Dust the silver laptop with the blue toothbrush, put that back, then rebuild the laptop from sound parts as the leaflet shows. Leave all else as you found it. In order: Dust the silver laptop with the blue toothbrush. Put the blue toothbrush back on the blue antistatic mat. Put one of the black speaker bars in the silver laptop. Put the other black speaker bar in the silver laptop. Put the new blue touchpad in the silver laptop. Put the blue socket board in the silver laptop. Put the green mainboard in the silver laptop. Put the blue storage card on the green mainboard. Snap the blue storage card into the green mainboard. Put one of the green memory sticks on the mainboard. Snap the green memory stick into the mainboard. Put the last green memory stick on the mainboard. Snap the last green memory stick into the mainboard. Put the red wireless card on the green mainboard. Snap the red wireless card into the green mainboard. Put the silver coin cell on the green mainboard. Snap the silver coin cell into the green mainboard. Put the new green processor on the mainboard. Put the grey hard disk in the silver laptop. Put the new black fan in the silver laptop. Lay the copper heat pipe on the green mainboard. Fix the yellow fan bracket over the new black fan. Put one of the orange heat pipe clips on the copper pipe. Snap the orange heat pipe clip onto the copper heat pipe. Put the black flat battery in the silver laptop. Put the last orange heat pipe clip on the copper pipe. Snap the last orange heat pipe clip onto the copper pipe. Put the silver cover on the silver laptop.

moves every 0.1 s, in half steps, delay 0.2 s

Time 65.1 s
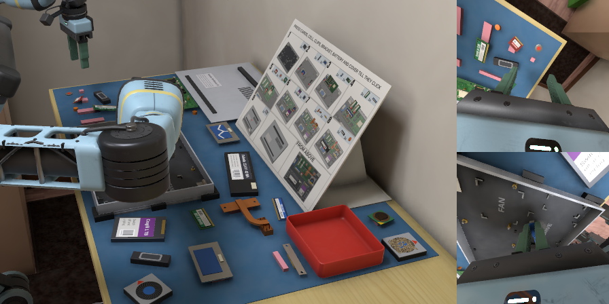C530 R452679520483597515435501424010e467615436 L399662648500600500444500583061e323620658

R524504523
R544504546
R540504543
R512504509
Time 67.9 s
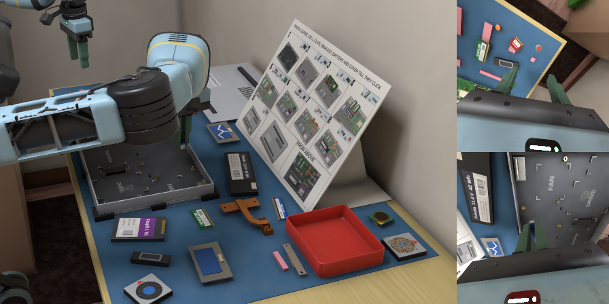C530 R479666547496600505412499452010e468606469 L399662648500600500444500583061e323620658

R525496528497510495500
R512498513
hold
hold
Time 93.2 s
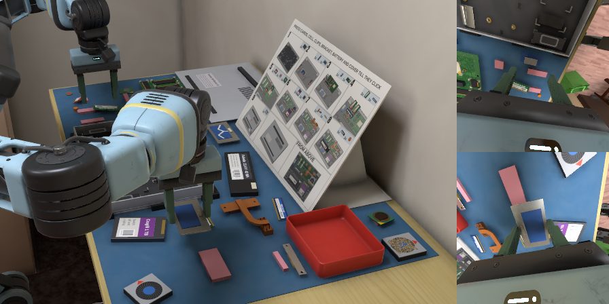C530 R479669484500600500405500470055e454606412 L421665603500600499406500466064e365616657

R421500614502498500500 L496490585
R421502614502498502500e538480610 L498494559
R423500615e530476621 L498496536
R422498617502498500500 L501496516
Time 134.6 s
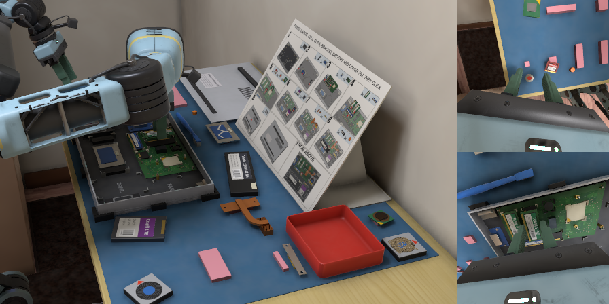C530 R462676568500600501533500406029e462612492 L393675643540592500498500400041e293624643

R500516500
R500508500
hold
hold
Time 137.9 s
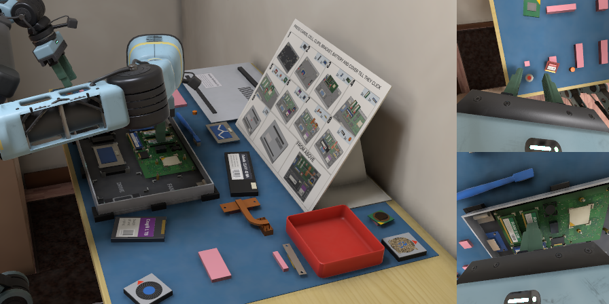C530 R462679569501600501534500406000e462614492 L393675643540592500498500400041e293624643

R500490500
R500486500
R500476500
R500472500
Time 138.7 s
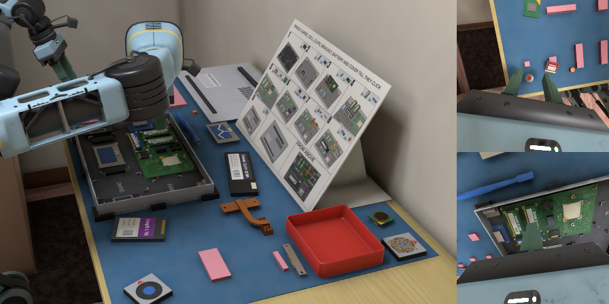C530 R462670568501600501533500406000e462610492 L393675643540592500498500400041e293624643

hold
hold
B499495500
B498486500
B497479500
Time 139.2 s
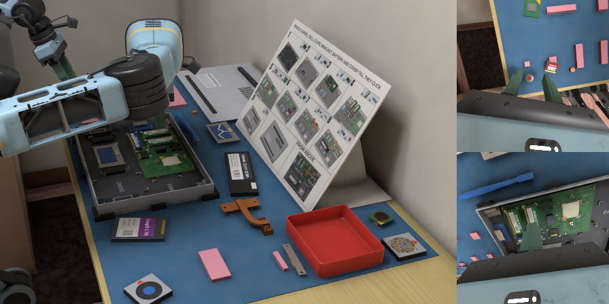C530 R462670568500600501533500406000e462610492 L393675643540592500498500400041e293624643

B496475501
B496477501
B497484500
hold
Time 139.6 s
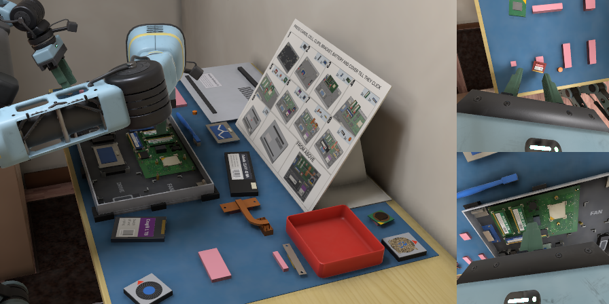C530 R464670559500600501534501406000e463610484 L394675634540592500498501400041e295624636

hold
hold
hold
hold
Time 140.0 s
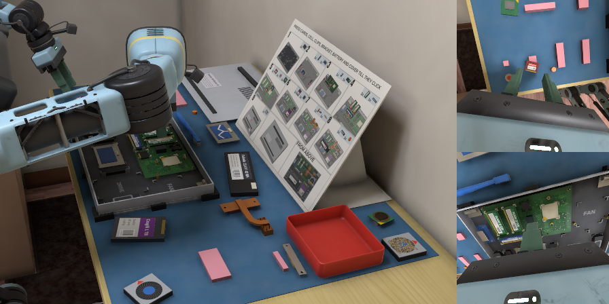C530 R464670557500600501534500406000e464610480 L395675632540592500498500400041e295624631

hold
hold
L500502500
L504508501
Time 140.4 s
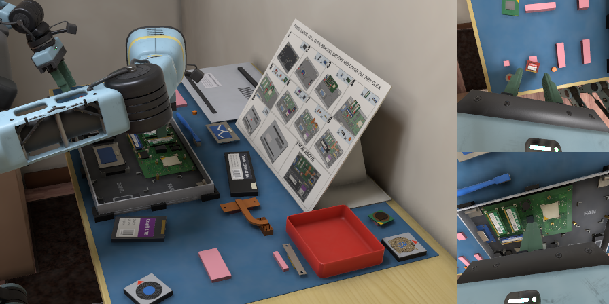C530 R464670557500600501534500406000e464610480 L395675632540592500498500400041e295624632

L510516500498500500500
L516528501
L518536502498502500500
L514530501
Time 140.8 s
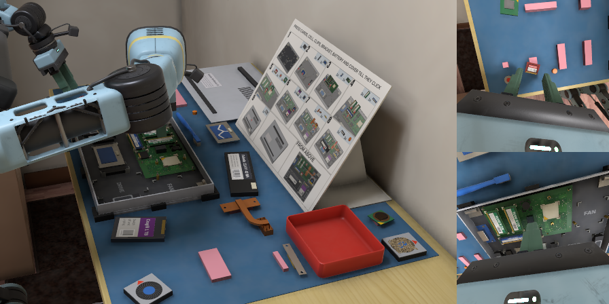C530 R464670557501600501534500406000e464610480 L397678632540592499498500400041e297623633

L508518500500500498496
L502508500
L500502500500500500496
hold
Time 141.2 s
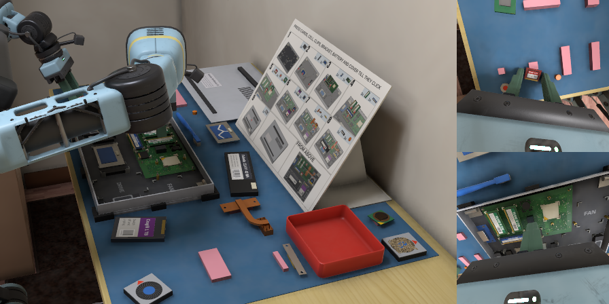C530 R464670557501600501534500406000e464610480 L399683632541591498498499400037e299623635

L500500500500500500496
hold
L500500500500500500496
hold
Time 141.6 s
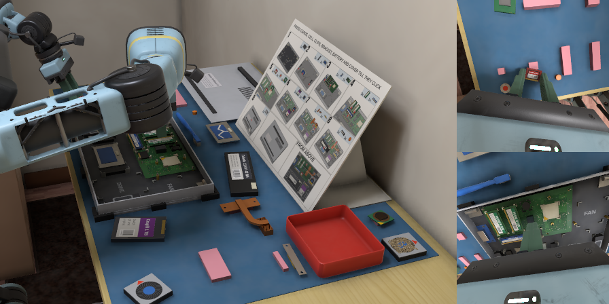C530 R464670557500600501534500406000e464610480 L399683632541591498498499400029e299623635

R500500498500500500510 L500498500
R499500487500502500508 L500488500
R500500471500504500511 L500472500
R497500444500506500500 L502448498
R497498418500510500517 L503432496e502506500
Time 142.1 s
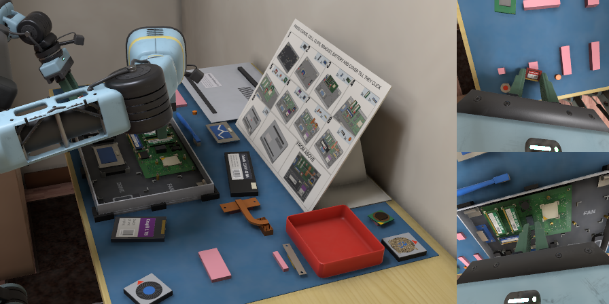C530 R464670555501600501533500405009e465609477 L399681632541591498498499400029e299623634

R496498393500514500500 L509440488500498502500e514508509
R495500376498516500519 L520456474499496504500
R495500368498518502500 L537478451498494508500
R496500364498518502520e503492368 L552494429498492512500
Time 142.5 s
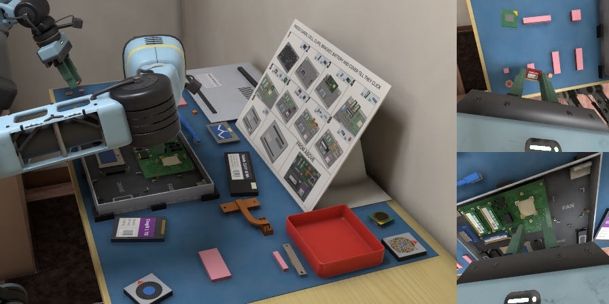C530 R463670540501600501526501403033e469608463 L399670631540591498498499400029e300624635

R495500366500516502500e491492365 L564502411499488514500
R495500370500516502514 L570502400499486516500
R494500382498516502500 L573502397497486516500
R496502401498514500504 L573502397497486516500
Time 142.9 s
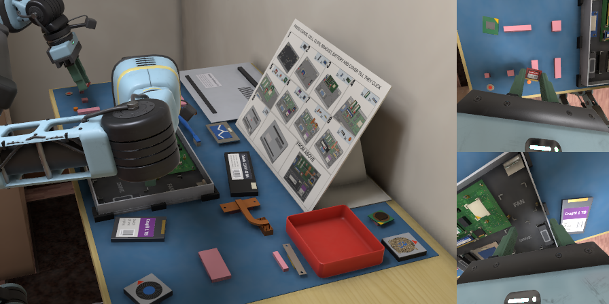C530 R461669508500600501512501401074e469607428 L411667614532595500506498400029e328620647

R498514430498508500500 L573502395497486516500e683480493
R498526459498504502500 L573502395497486516500e675480473
R500532482498502502500 L573502397497486514500e665484453
R501530494 L573502397497486514500e652488440
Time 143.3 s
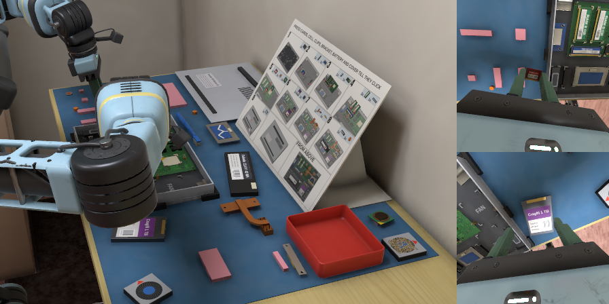C530 R460671491500600501504501400082e464609414 L424667594521598501515498401029e358618648

R500518500 L573502395497488516500e642490426
Re500498500 L571502396497488516500e625492418
L562500407498488512500e603494417
L553500423498490510500
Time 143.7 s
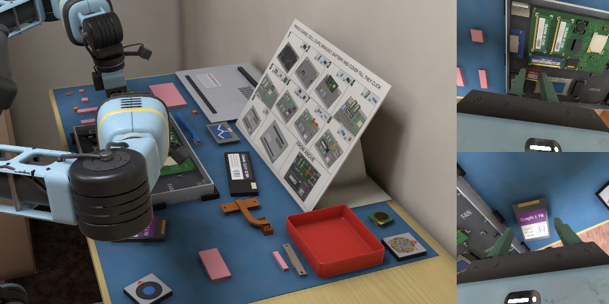C530 R460677488500600500504500400082e464611413 L442668569507600501527499404029e397614630

L536512446498494508500
L523522468499496504500
L511528486
L503528495
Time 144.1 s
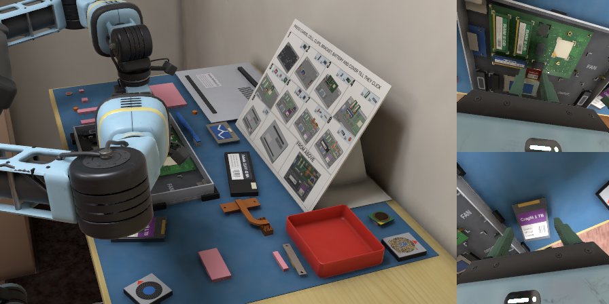C530 R460676488500600500504500400082e464611413 L451669554500600500533500406029e410615618

L500516500
hold
hold
hold
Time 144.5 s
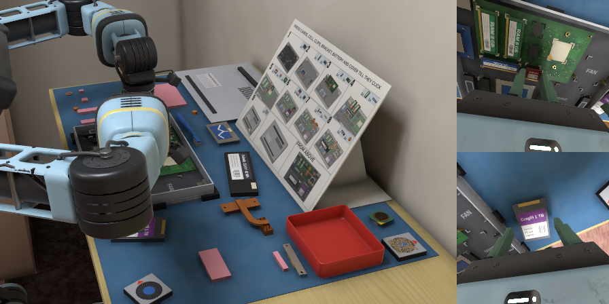C530 R460676488500600500504500400082e464611413 L452674553500600500534500406029e410617618

L496512501500498502500
L494524501
L496524501
L500516502498500500500
hold
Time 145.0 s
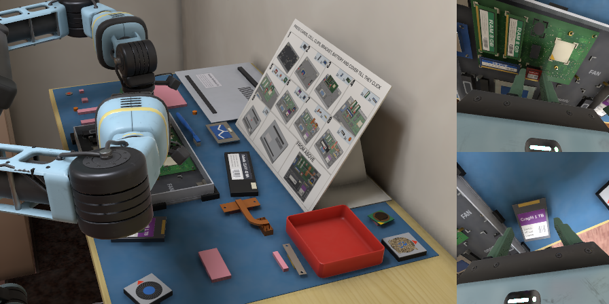C530 R460676488500600500504500400082e464611413 L452676553499600500535500406029e410619618

hold
hold
L500498498
L502496498
L502500498
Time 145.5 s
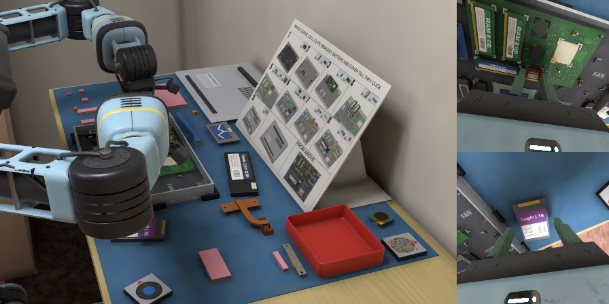C530 R460676488500600500504500400082e464611413 L452678553499600499535499406029e410620619

L500504500
L498506500
hold
hold
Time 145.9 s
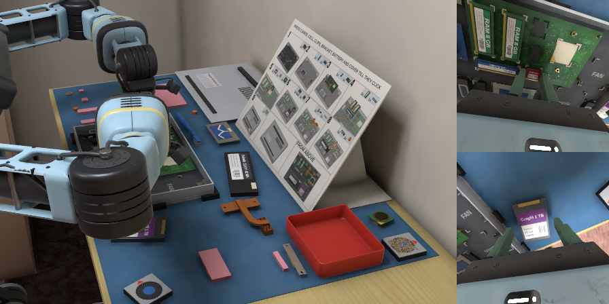C530 R460676488500600500504500400082e464611413 L452678553499600499535499406029e410620618

L500502500500500502510
L500502500500500502505
hold
hold
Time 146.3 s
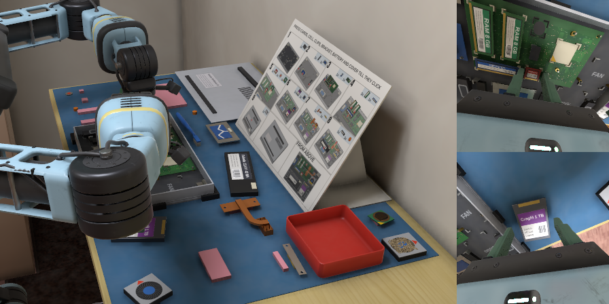C530 R460676488500600500504500400082e464611413 L452678553499600499534500406039e410620618

L500498502
L500488502500500498500
L502484500501500496466
hold
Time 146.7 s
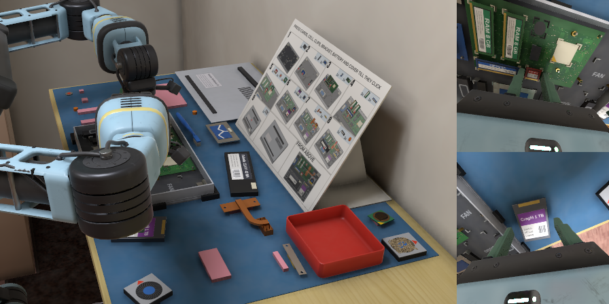C530 R460676488500600500504500400082e464611413 L452678553499600499535500406034e410620618

hold
hold
hold
hold
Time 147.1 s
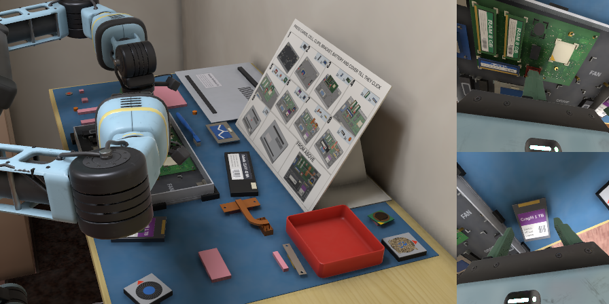C530 R460676488500600500504500400082e464611413 L452676553500600500535500406000e410619618

L500504500
L500510500
L500518500
L500520500
L498522500
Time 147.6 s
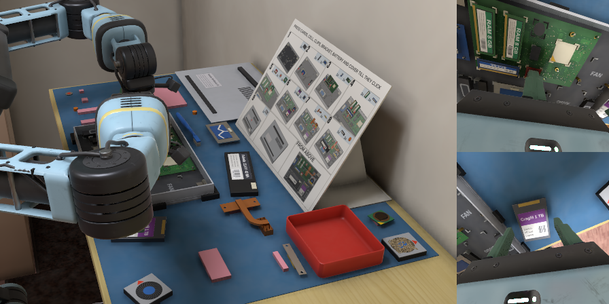C530 R460676488500600500504500400082e464611413 L452678553500600500534500406000e410620618

L498528500500500502500
R502502500 L498528500
hold
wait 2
L498516500
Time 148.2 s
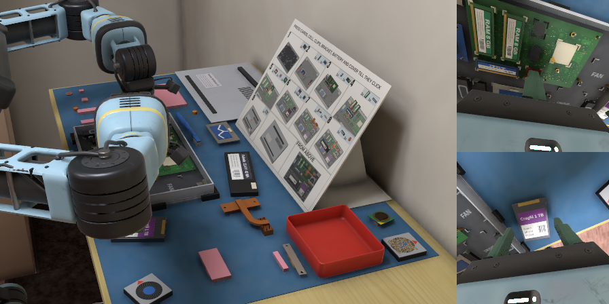C530 R459676488500600500504500400082e464611413 L452678553501600500535499406000e410620618

L498500500
L498472502e497480504
L495446505500500500510e495464503
L486446518500504500507
L474464535500510500504
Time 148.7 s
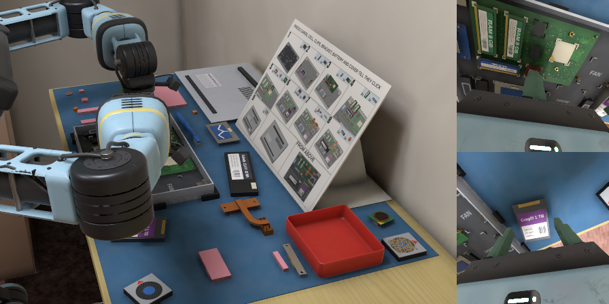C530 R460677488500600500504500400082e464611413 L452675553500600500534500406000e410619618

L457486560500516500500
L444494582500520500503
L433500594500522502500
L428502599500524502504
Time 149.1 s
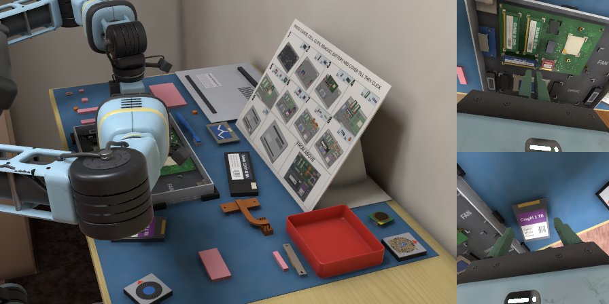C530 R460676488500600500504500400082e464611413 L443668565500600500524500403010e399615629

L426502601500526500500e382502565
L425500603500526500503
L425500603500526502500
L425500603502526502504
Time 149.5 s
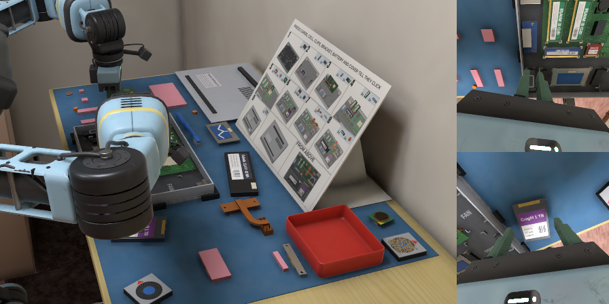C530 R460676488500600500504500400082e464611413 L428668587501600499506499400017e374616644

L425500603502526500500
L428500601500526500504
L427500603500526500500
L425500603502526502503
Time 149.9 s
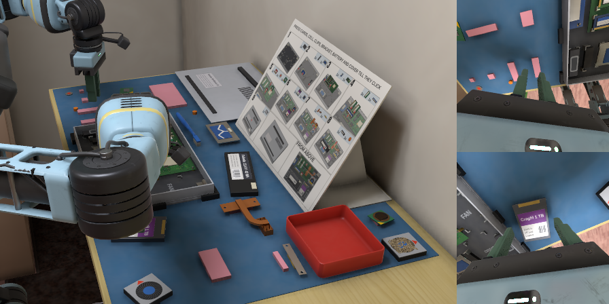C530 R460676488500600500504500400082e464611413 L414668607500600499489499401025e352618648

L425500603502526502500
L428502599502526500503
L437502587500522500500e419508477
L446502572500520500500e441508479
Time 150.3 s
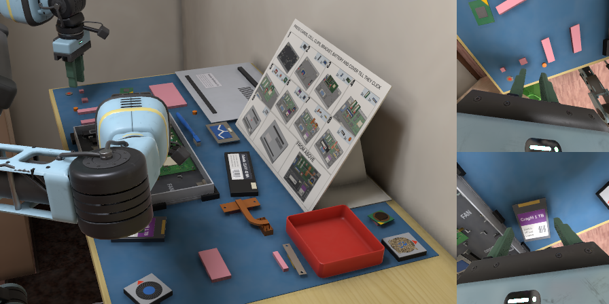C530 R460676488500600500504500400082e464611413 L399668629500600499470499404031e326620646

L465514550502514500500e464506486
L480530528502508500500e479502492
L491536512e491502496
L497530504e498502500
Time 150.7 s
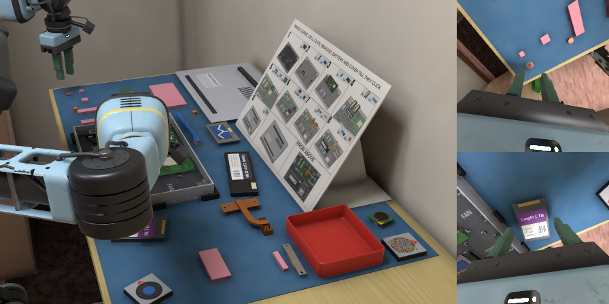C530 R460676488500600500504500400082e464611413 L389671643500600500458500409031e311622641

L500518500e500502502
hold
hold
hold
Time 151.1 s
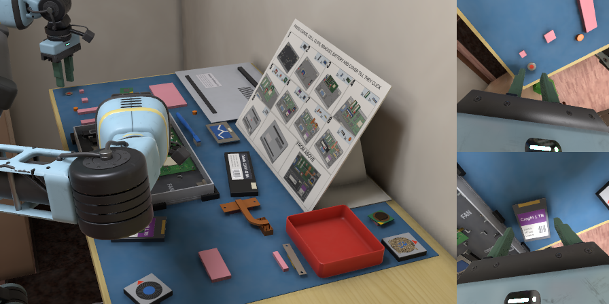C530 R460676488500600500504500400082e464611413 L388676643500600500458500409031e311622641

L504508501
L506518501
L506530501
L506536501
L502530500
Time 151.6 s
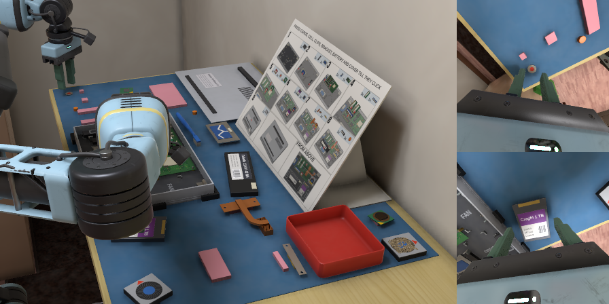C530 R460676488500600500504500400082e464611413 L389679644500600500458500409031e312622641

L500518500500500500496
L500508500
L500502500500500500496
L500500500
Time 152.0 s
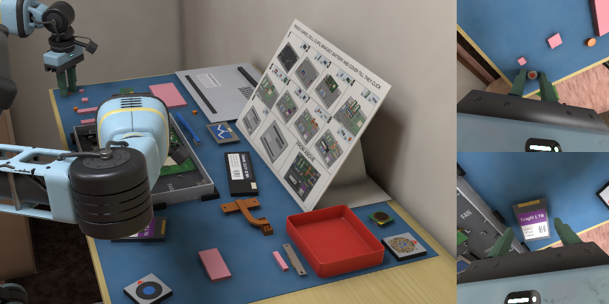C530 R460676488500600500504500400082e464611413 L390684644500600500458500409027e313622642

L500500500500500500496
hold
L500500500500500500496
hold
